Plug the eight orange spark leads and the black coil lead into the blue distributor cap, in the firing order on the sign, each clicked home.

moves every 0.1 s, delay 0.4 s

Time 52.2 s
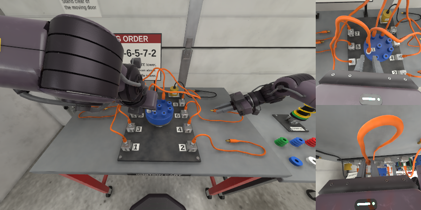C543 R574593347419558511490505401013e626542261 L488566323510583555598500482024e410495272 E500543

R480468488527483479500 L454485524495490487500
R478470486525482479500 L456497528492484479500
R476472483524481477500 L461504525489481474500
R475473482522480476500e495480503 L467507522488480473500e476536493
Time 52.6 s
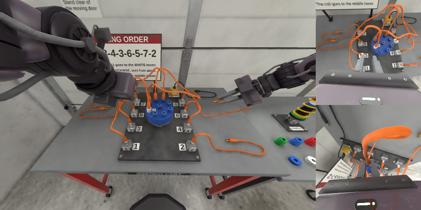C543 R568573343433570524514543411013e629540253 L474549317511583555599498483024e397496259 E500543

R474476481520480475500 L470509522486479474500e482530493
R473478480519479474500 L471510522484479474500
R471481479517479474500 L472512522482480475500
R470484479515479473500e481460509 L473514522480480476500
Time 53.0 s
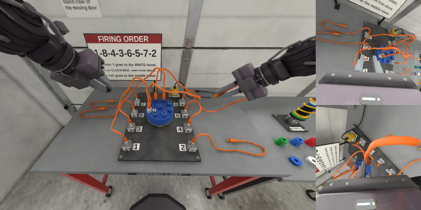C543 R558559335452579538559561447013e629534252 L454548329529584546591461514024e380517254 E500543

R469487478514479472500e475453506 L474514521479480477500
R467490476512479472500e469452507 L473515521477481478500
R460497472508482476500e462454510 L474517520476482479500
R455507473505487482500e458459513 L476519520475483480500
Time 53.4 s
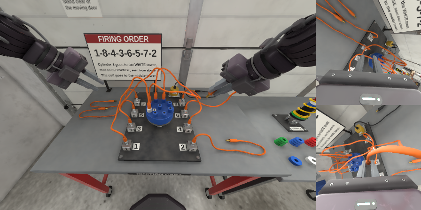C543 R545550326472583548591539486013e622519256 L442554340549580535560440553024e376527253 E500543

R459524483502493490500e462472519 L478521520473484481500
R467536498e469486526 L479524519472485483500
R479536523500499501500e477499531 L480531519471487484500
R488529544e482507533 L481538518474490485500e526498543
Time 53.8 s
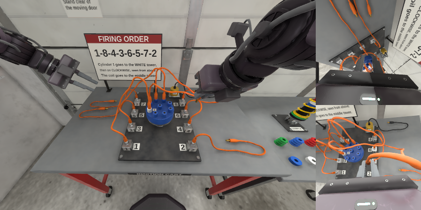C543 R528550315490583555599502515013e607499259 L430562349566571523521453586024e377529259 E500543

R492521554e484509530 L484543516483495490500e523505537
R493513553 L487543511492499495500e516513528
R495505540 L493535504e508518519
R498501525 L498522499e503515510
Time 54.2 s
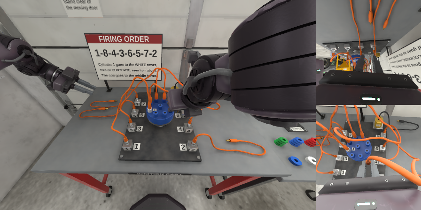C543 R517563321491583555598499518013e597495268 L422574357579561510497488599024e382529270 E500543

R501500511 L501509498e501508505
R502500503 Le501503504
hold
L501499499
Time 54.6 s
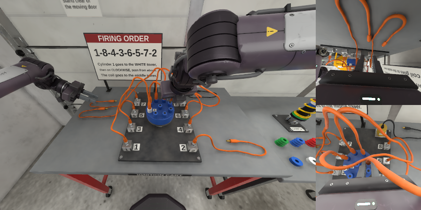C543 R514568341491583555598500518013e590498279 L417592360583556505494500600024e389534282 E500543

hold
hold
hold
hold
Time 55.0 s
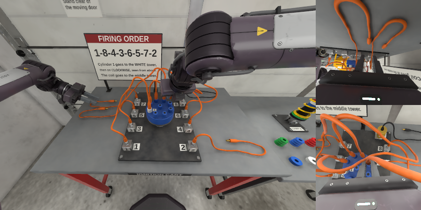C543 R514568342490583555598500517013e589498280 L417592361583556505494500600024e389535282 E500543

hold
R502499499 L502499499
R503499498 L503499499
L503499498
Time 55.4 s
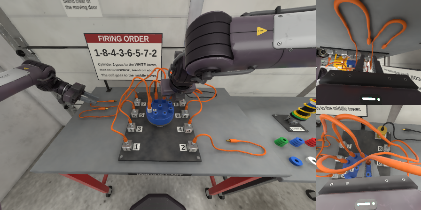C543 R514568342490583555598500517013e589498280 L417592361583556505494500600024e389535282 E500543

hold
hold
hold
R501502499 L503505498
R501504499 L505510497
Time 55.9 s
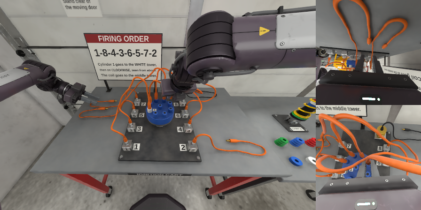C543 R514568342490583555598500517013e590499279 L417592361583556505494500600024e389535282 E500543

R501505499 L505514497
R501505499 L505514497500501500500
R501506499 L505514497
R501506499 L504513497
R501506499499500500500 L503513497
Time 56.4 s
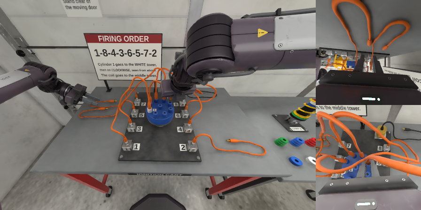C543 R514570342490583555599500517013e590499280 L418595360583556505494500600024e388538281 E500543

R501507499 L502511498
R501508499 L501506496
L501502493
L501502491
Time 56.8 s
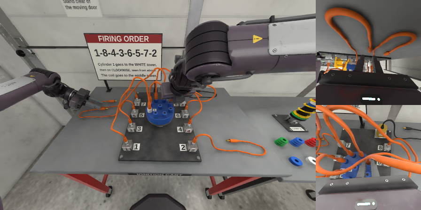C543 R514572342490583555599500517013e590500281 L420601360583556504495500600024e387540282 E500543

L501503491
L501506493
L501509496
L501510496
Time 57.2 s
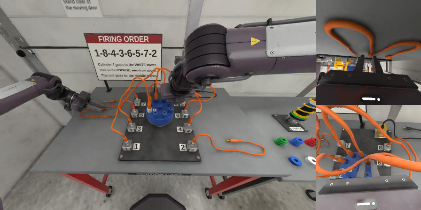C543 R514572343490582556599500517013e590500282 L420604358583556505495499600024e385543280 E500543

hold
hold
hold
R501508499 L501500499500500501476
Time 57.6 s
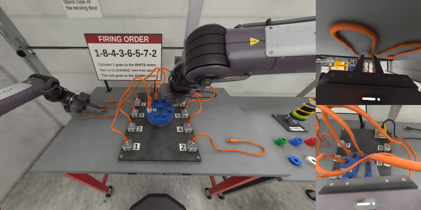C543 R514572343490582556599500517013e589500282 L420605357583555505495498600025e384543279 E500543

R501511499497500501500
R501512499497500499500
R501513499498500497500
R501512499497500498500
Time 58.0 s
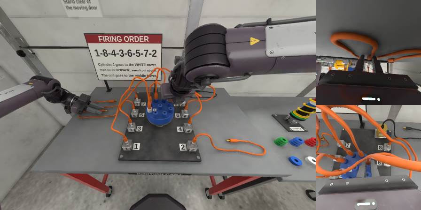C543 R514572343490582556599500517013e590500282 L420607356583556505495500600023e384544278 E500543

R501512499495499500500
R501515499
R501517499
R501516499
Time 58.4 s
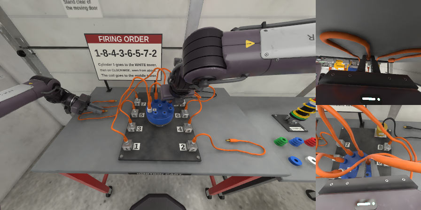C543 R514574343492583556599499516013e589500283 L420607356583556505495500600013e384544278 E500543

R501511499498500499500 L501500500500500500500
R501507499499500500500
R501503499500499500500
R501502499
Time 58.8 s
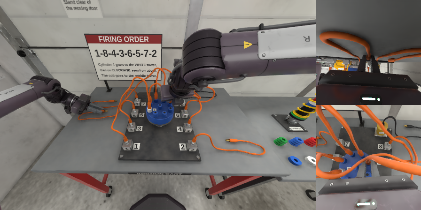C543 R514575343491584554599500517014e589501284 L420607356583556505495500600013e384544279 E500543

hold
R501501499500500500500
hold
R501499499
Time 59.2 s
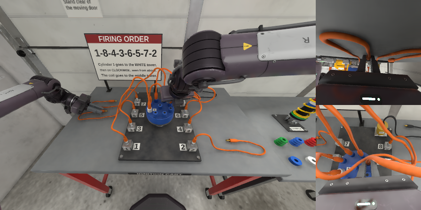C543 R514575343491583555599500517013e589501283 L420607356583556504495500600013e384544278 E500543

hold
hold
hold
R501500499500500500511
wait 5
R501499499
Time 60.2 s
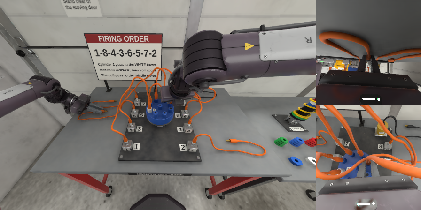C543 R514575342491583555599500517013e589501282 L420607356583556504495500600013e384544278 E500543

R502493493 L501491499
R503486485 L502478499
R506478470 L506461496502500501500
R510473457 L510448492504500503500
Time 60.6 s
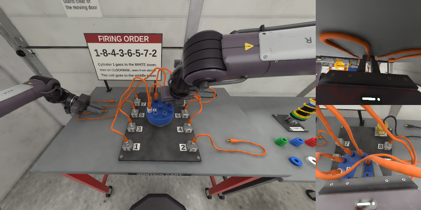C543 R514575342491583554599500517024e589501282 L420607356583556504495500600013e384544278 E500543

R514470451e518491471 L515445488512503507500
R517469452e520493467 L520449486521507512500
R525465465 L523455484527511515500
R534462482 L524461484529514517500
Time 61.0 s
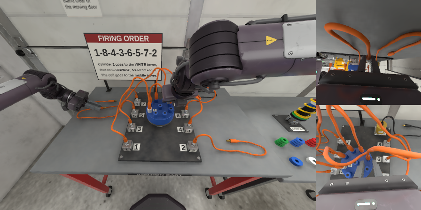C543 R516568333491583555599500517024e595498275 L421595355582557506495498600013e382538272 E500543

R541470504499502502500e528513471 L526467484528515518500
R545481522499505506500e527518478 L528470482527517519500
R542492533497512513500e526526492 L530473480526518520500
R535502538496519521500e523530501 L532475480524518521500
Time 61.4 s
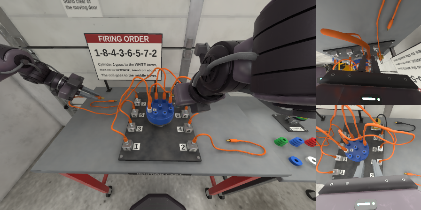C543 R525553316491583555599500517024e606498261 L430573349571568518510465593013e376535260 E500543

R528508538495522525500 L533478479523519522500
R523509535494523527500 L534480478521520524500
R520510534492524527500 L535482478519520525500e514468508
R518511534490523527500 L537484478518520525500e520459506
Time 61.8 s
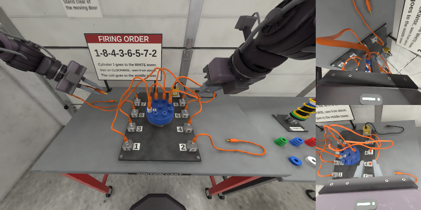C543 R543546327485583553599515504024e617509256 L442561341555578531547440565013e375532255 E500543

R516512534489523527500 L537487478516521526500e526455507
R515512534488523527500 L537489478514521527500
R514513535487522526500 L542491477512519526500
R513514535486521526500 L547494475510518525500e552449505
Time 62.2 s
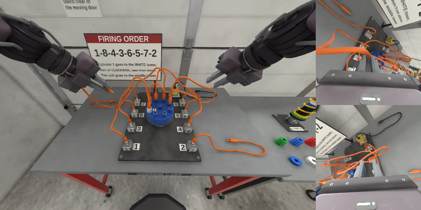C543 R553551343470580552580551467024e622520257 L457552332535583543583451527013e381518258 E500543

R512515534485520525500 L551498475506513517500e555454499
R512515533483520525500 L554502475503506508500e553466504
R509516533482519525500 L554510477501502502500e552477511
R508518534481519524500 L552518481500501500500
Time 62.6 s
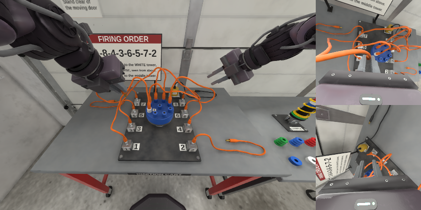C543 R558556357457576549544565437024e623525261 L473548324518584552598482495013e392503261 E500543

R508519533479518523500 L542529496
R508520533479517523500 L530538514
R507526536481514521500 L519534531
R507531538483510518500 L511524542
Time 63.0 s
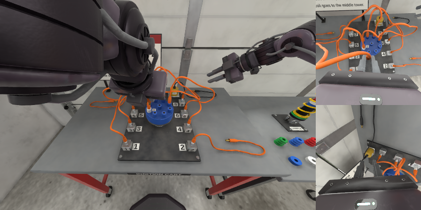C543 R563564373443569544497552415024e621529268 L496550314509583555598500483013e416486263 E500543

R505533538489506513500 L505514539
R504536536495503506500 L502506529
R503530527e458521533 L500501516
R501519517 L499499505
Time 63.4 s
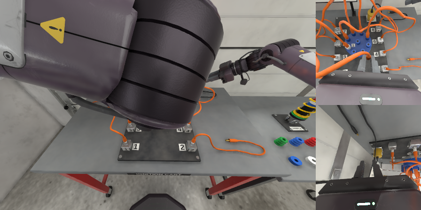C543 R567574389431561539462515409024e613534282 L511564319510583555598500482013e433487274 E500543

R501509507
R500502501
hold
hold
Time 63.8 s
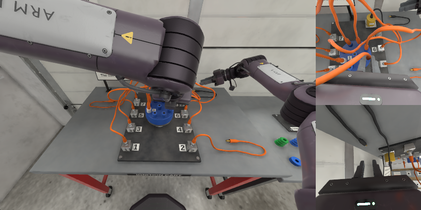C543 R569590404425556535456499410024e595543298 L514569332510583555598500482013e436490278 E500543

hold
hold
hold
hold
